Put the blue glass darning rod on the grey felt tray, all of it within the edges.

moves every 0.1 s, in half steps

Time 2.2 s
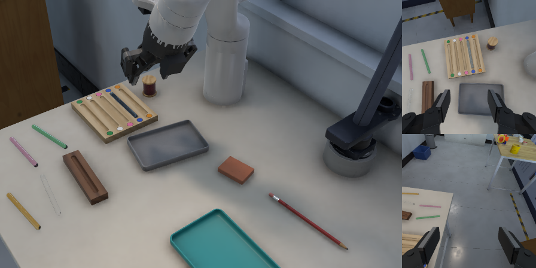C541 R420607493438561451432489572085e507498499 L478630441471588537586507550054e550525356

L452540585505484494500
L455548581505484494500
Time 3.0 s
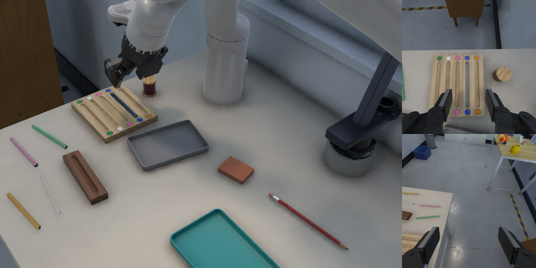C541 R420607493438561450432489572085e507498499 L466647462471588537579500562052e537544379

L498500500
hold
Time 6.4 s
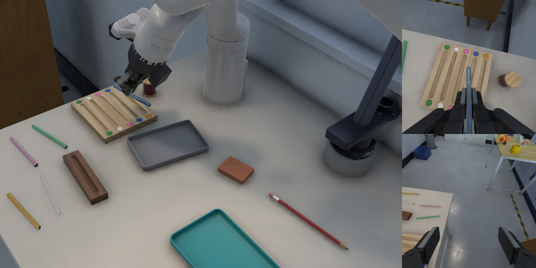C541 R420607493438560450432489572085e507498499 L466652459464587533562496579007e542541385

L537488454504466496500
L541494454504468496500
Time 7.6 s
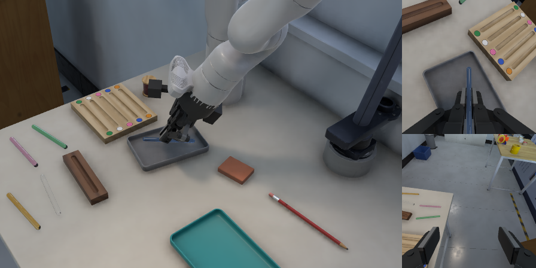C541 R420607493438560450432489572085e507498499 L487663435453587516501483598007e564528404

L500522500
L500514498
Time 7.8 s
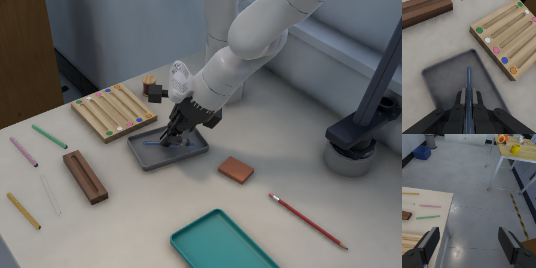C541 R420607493438560450432489572085e507498499 L487666435453587516501483598007e564530406

L500504502
hold
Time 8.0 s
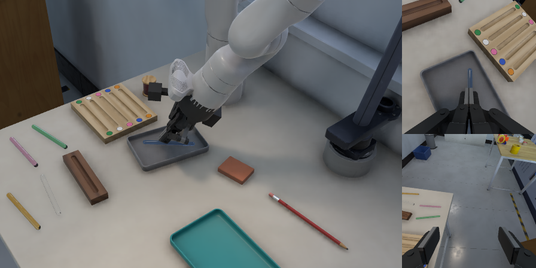C541 R420607493438561450432489572085e507498499 L487665435452587516501482598000e564529406

hold
hold
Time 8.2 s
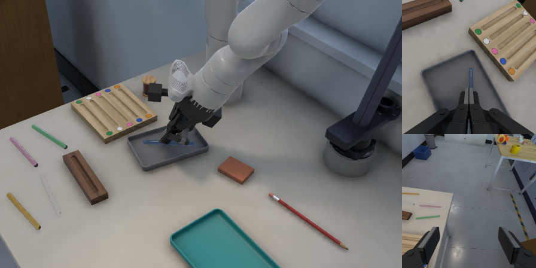C541 R420607493438561450432489572085e507498499 L487665435452586516501482598000e564529406

hold
hold
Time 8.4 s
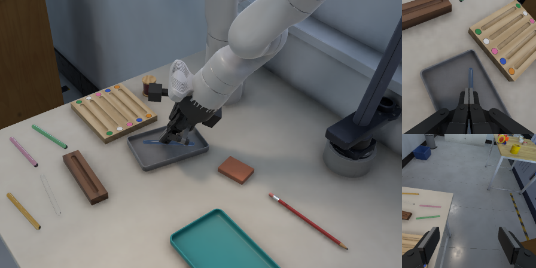C541 R420607493438560450432489572085e507498499 L487665435452586516501482598000e564530406

hold
L500500500500500500500
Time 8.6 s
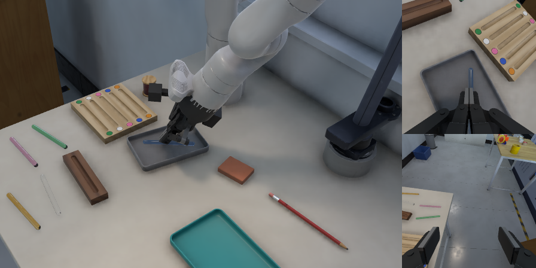C541 R420607493438561450432489572085e507498499 L487665435452586516501482598000e564530406

hold
hold
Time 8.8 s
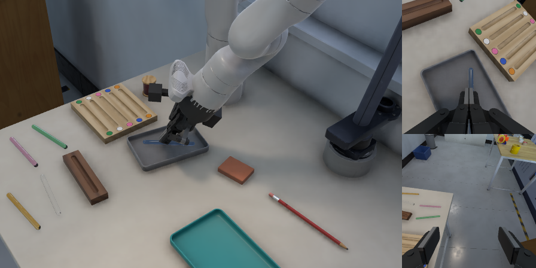C541 R420607493438561450432489572085e507498499 L487665435452586516501482598000e564529406

hold
hold
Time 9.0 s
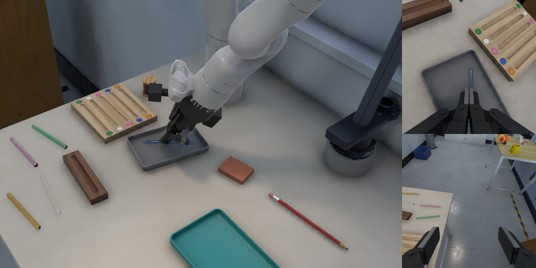C541 R420607493438561450432489572085e507498499 L487665435452586516501482598000e564529406

hold
L500484500
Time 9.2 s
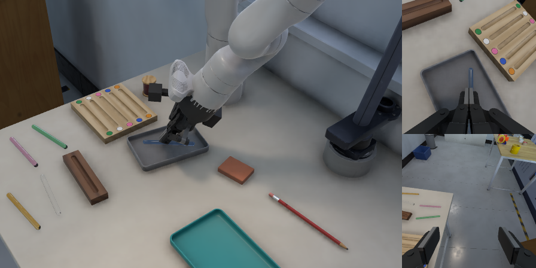C541 R420607493438561450432489572085e507498499 L487665435452586516501482598000e564529406

L500466500500500500540
L498442502500500498500
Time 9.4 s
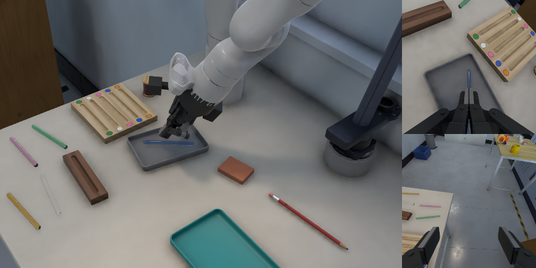C541 R420607493438560450432489572085e507498499 L487661435452586516501482598000e565527404

L502432498498500496540
L500422498500502496540
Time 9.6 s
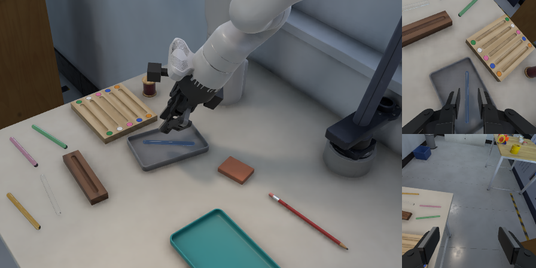C541 R420607493438560450432489572085e507498499 L487654435453587516501482598028e568523400

L502428500501502492540
L500442500501500494538
